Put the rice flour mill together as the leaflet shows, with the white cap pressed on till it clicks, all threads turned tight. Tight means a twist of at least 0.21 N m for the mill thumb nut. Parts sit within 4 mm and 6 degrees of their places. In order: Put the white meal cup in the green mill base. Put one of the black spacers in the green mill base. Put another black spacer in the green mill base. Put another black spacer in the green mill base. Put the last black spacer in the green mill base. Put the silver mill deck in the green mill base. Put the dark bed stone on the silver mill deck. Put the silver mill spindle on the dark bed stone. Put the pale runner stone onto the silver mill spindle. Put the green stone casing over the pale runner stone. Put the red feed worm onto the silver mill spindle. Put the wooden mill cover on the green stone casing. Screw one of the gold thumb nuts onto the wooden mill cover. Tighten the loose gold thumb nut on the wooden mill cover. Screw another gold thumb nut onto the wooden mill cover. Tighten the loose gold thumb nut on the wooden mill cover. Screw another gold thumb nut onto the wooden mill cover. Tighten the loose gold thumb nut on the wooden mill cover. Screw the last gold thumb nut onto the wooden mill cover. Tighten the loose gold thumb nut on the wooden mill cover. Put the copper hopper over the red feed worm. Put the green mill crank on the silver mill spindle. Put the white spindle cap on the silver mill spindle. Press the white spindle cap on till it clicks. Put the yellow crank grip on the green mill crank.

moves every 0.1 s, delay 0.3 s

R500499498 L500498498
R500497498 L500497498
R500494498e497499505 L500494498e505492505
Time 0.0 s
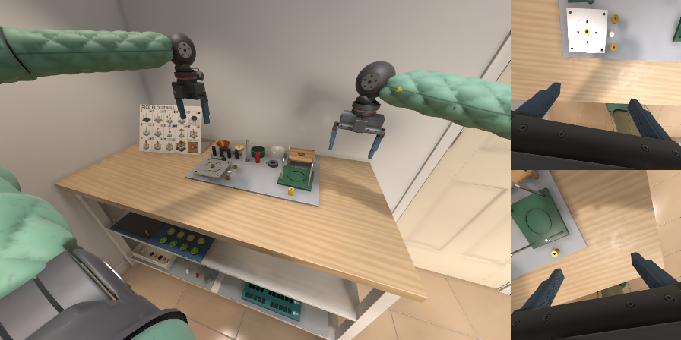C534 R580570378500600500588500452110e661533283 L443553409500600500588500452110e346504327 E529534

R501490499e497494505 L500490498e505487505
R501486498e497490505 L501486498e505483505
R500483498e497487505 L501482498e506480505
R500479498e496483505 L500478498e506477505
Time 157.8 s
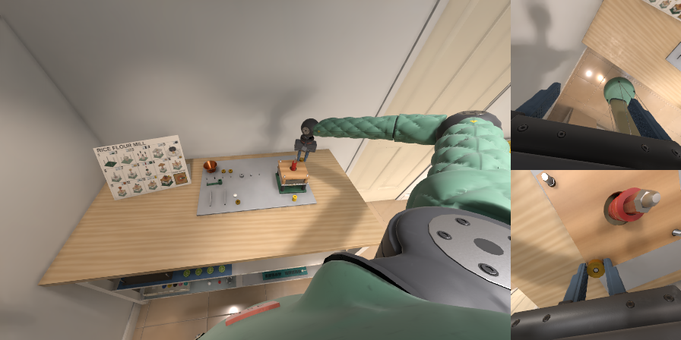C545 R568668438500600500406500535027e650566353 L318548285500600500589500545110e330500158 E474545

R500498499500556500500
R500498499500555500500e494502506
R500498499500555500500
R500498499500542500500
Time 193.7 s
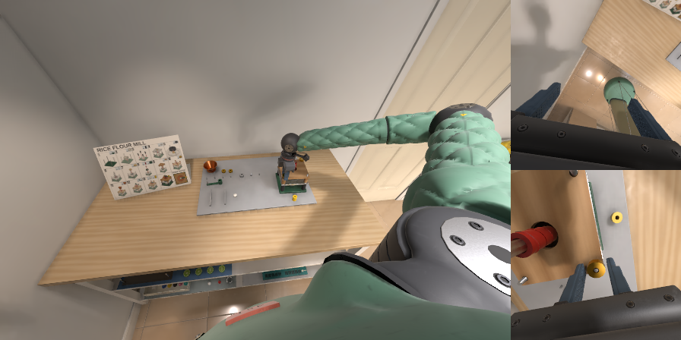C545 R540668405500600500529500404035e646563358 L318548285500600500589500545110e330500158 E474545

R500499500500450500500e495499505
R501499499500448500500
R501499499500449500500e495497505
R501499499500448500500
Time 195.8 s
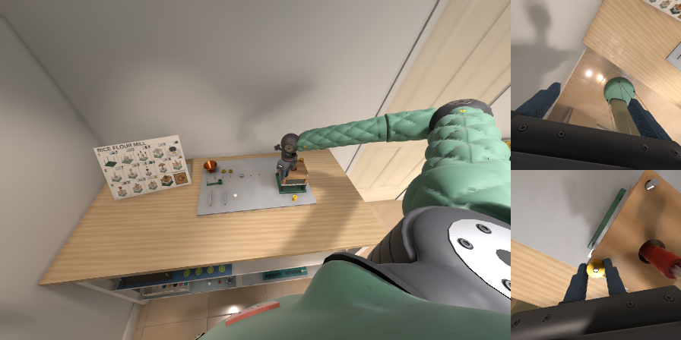C545 R540668405500600500576500565027e646561359 L318548285500600500589500545110e330500158 E474545

R501499500501556500500
R501499499501555500500
R501499499500555500500e497502503
R501498499500555500500
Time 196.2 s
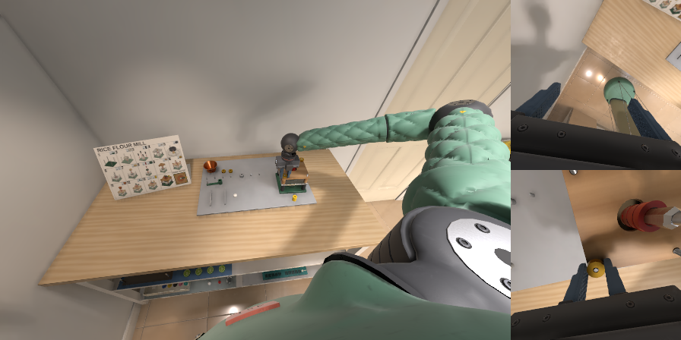C545 R540668405500600500599500489027e646561359 L318548285500600500589500545110e330500159 E474545

R501498499500554500500
R501498499500555500500
R501498499500556500500e497501503
R501498499500554500500
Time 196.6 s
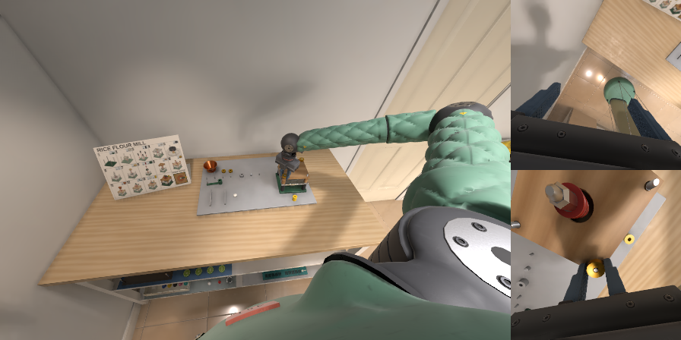C545 R540668405500600500560500420027e646562358 L318548285500600500589500545110e330500158 E474545

R501498499500555500500
R501498499500555500500e497502503
R501499499500556500500
R500499499500552500500
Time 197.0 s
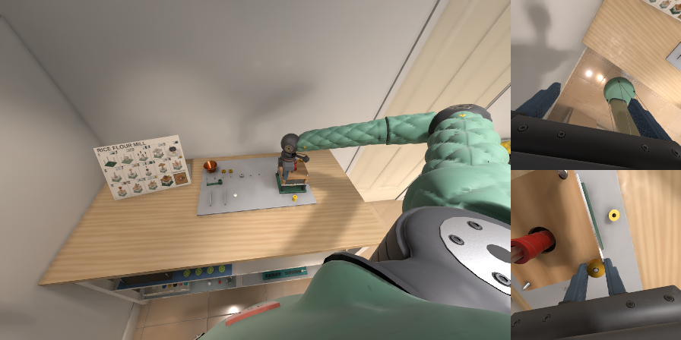C545 R540668405500600500481500402028e647564357 L318548285500600500589500545110e330500158 E474545

R501499499500531500500
R501499499500511500500
hold
R501499499500501500500
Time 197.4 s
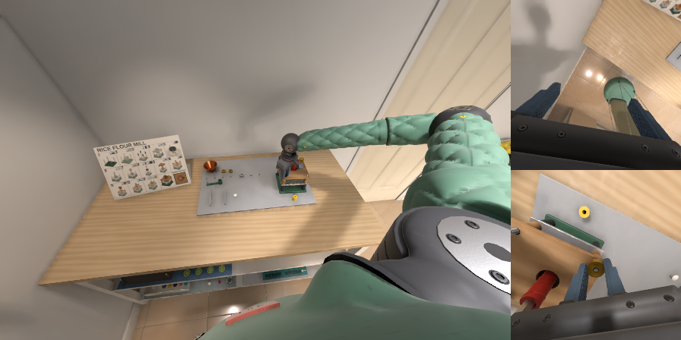C545 R540668405500600500423500436026e647564357 L318548285500600500589500545110e330500158 E474545

hold
R501499499500504500500
R501499499500520500500
R501499499500534500500e496500504
R501499499500526500500
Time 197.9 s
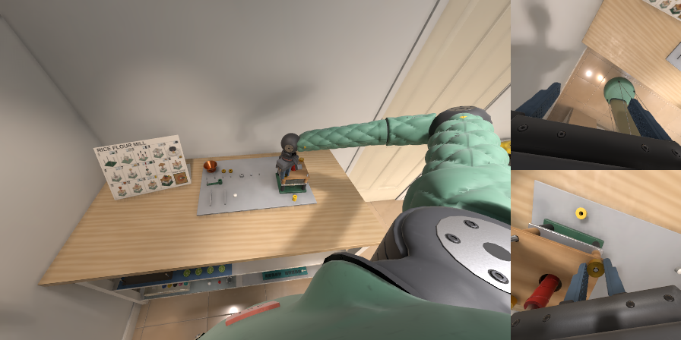C545 R540668405500600500421500439026e647565357 L318548285500600500589500545110e330500158 E474545

hold
R501499500500502500500
hold
R501499500500500500513
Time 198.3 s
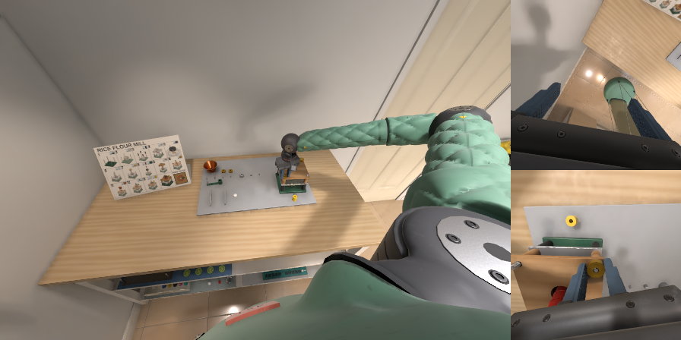C545 R540668405500600500405500468027e647564357 L318548285500600500589500545110e330500158 E474545

hold
hold
hold
R500497499
R497485500
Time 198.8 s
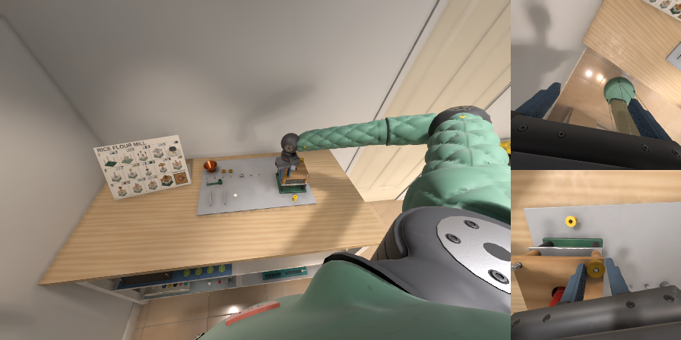C545 R540668405500600500405500468040e647564357 L318548285500600500589500545110e330500159 E474545

R491474504501497500503
R476478512501492500500
R461489518500488500500
R453499523499486500500e453506537
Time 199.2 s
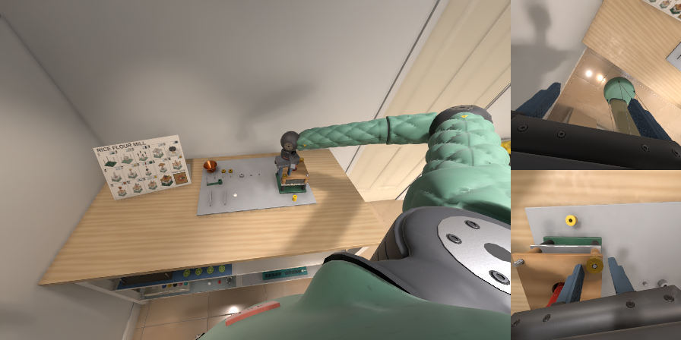C545 R538662406500600500406500467043e646563358 L318548285500600500589500545110e330500158 E474545

R453506524500486500500e452506535
R454509523501486500500e451508532
R455510522501485500500e451508529
R456511521500485501500
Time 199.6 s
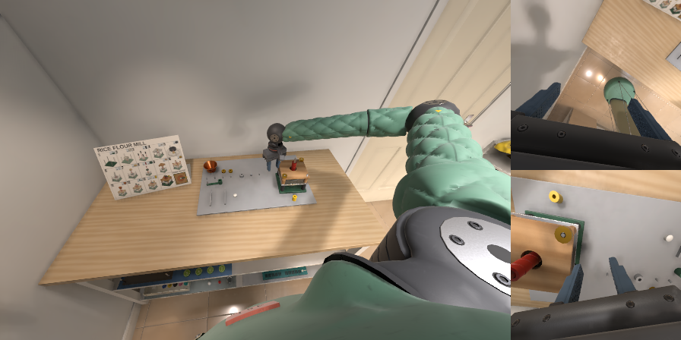C545 R519661416500600500414500449043e630565371 L318548285500600500589500545110e331500159 E474545

R457513521500486501500
R457514521501487500500
R457515522501487500500
R456516523501486501500
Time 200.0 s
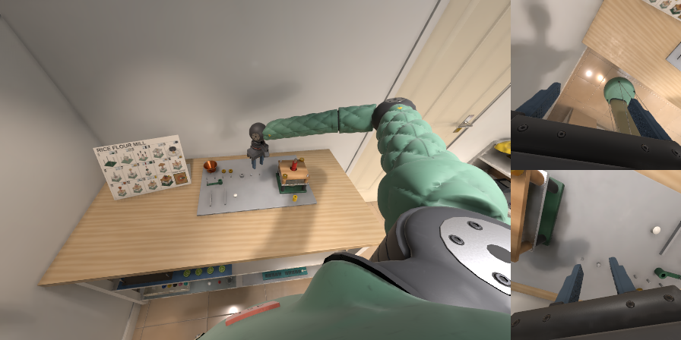C545 R499667425500600499428499431043e610569381 L318548284500600500589500545110e331500157 E474545

R455516523501486501500e443513515
R457516522500486500500
R458516521500486500500
R462515519501488500500
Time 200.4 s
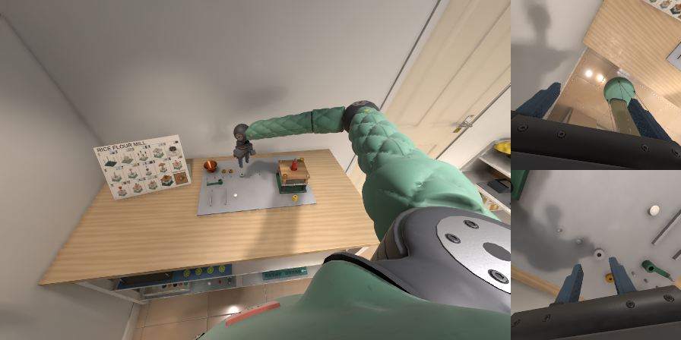C545 R479675435500600500444500417043e589574388 L318548285500600500589500545110e331500158 E474545

R469512516501490501500
R484506508501494501500
R496501502
hold
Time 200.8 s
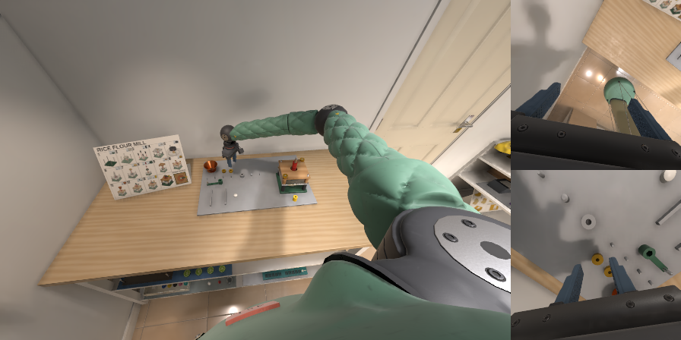C545 R462682444500600499460500408043e569579390 L319548284500600500589500545110e332500157 E474545

hold
hold
hold
R501514499
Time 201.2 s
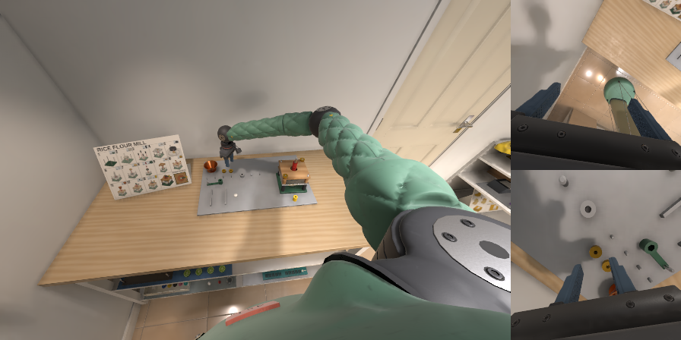C545 R461682444500600500462500408043e567580390 L319548284500600500589500545110e332500157 E474545

R502529499
R502536499
R501531500
R502522500
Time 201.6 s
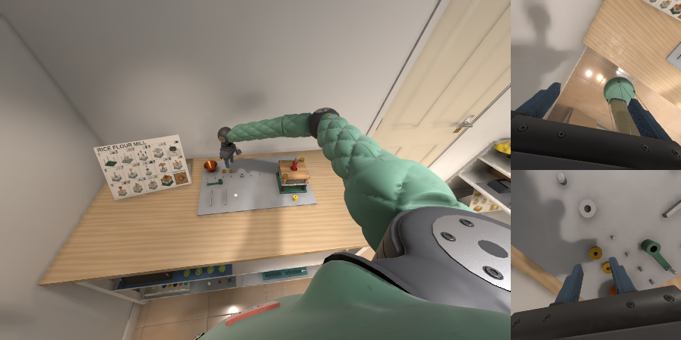C545 R461689444500600500461500408043e565584390 L319548284500600500589500545110e332500157 E474545

R502511499500500500460
R502503499500500500460
R501499499501500500460
R501498500501500500464
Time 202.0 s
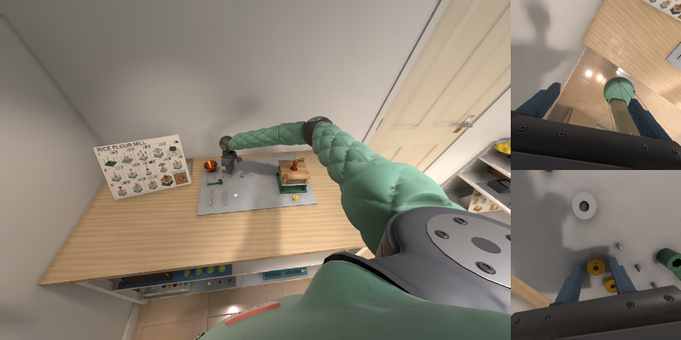C545 R461699444500600500461500408043e562589388 L319548284500600500589500545110e332500157 E474545

hold
hold
R501497499
R502489499
R505479498500498500500
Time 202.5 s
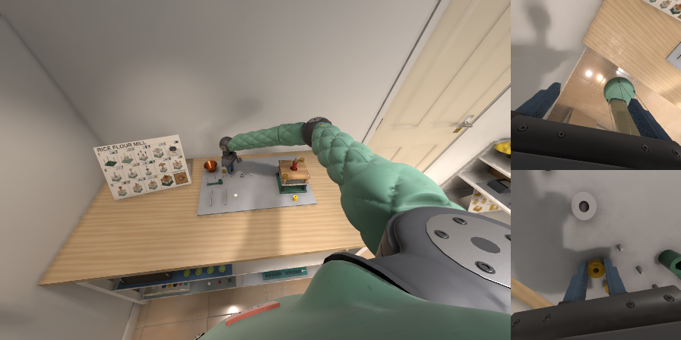C545 R461700444500600500461501408027e562590389 L319548284500600500589500545110e332500157 E474545

R515468495500491500500e513483503
R526462490499484500500e526479502
R535460488499479500500e534478500
R540463487500476500500e537479498
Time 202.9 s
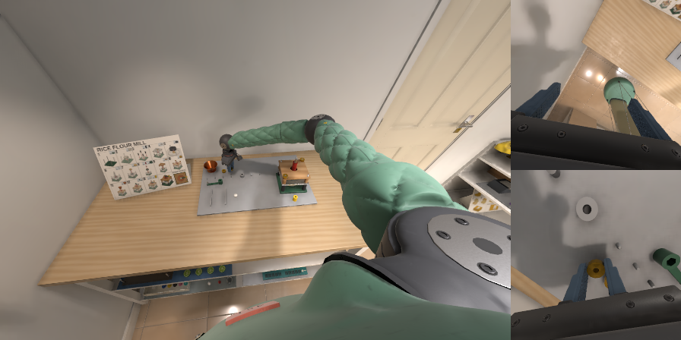C545 R464692443500600501467501406027e568584389 L319548284500600500589500545110e332500157 E474545

R543465486500474500500
R543468485499473500500
R545469485499472500500
R545471485499471500500
